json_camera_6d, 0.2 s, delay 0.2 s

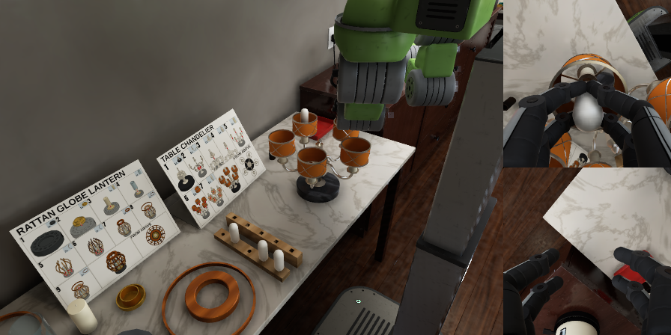R 540 -372 1427, 8 81 58, -99 11 -2, 60, tips 19 -38 147, 18 38 147, -18 38 146, -18 -38 147. L 358 -182 1329, 6 82 57, 18 55 -81, 0, tips 19 5 145, 18 -7 145, -18 -9 145, -18 9 146. Base. Camera 923, -8 -81 -58
{"right": {"position": [0.540, -0.372, 1.427], "rotation": [0.085, 0.572, -0.816, -0.993, 0.114, -0.024], "gripper": 0.060, "thumb": [0.019, -0.038, 0.147], "index": [0.018, 0.038, 0.147], "middle": [-0.018, 0.038, 0.146], "ring": [-0.018, -0.038, 0.147]}, "left": {"position": [0.358, -0.182, 1.329], "rotation": [0.982, -0.148, 0.114, 0.178, 0.552, -0.815], "gripper": 0.000, "thumb": [0.019, 0.005, 0.145], "index": [0.018, -0.007, 0.145], "middle": [-0.018, -0.009, 0.145], "ring": [-0.018, 0.009, 0.146]}, "base": [0.000, 0.000, 0.000]}

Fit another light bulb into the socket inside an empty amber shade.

{"right": {"position": [0.540, -0.372, 1.428], "rotation": [0.085, 0.573, -0.815, -0.993, 0.115, -0.023], "gripper": 0.060, "thumb": [0.019, -0.038, 0.147], "index": [0.018, 0.038, 0.146], "middle": [-0.018, 0.038, 0.146], "ring": [-0.018, -0.038, 0.147]}, "left": {"position": [0.357, -0.181, 1.328], "rotation": [0.730, 0.363, -0.579, -0.681, 0.448, -0.579], "gripper": 0.000, "thumb": [0.018, -0.001, 0.142], "index": [0.018, 0.004, 0.140], "middle": [-0.018, 0.001, 0.141], "ring": [-0.018, -0.002, 0.141]}, "base": [0.000, 0.000, 0.000]}
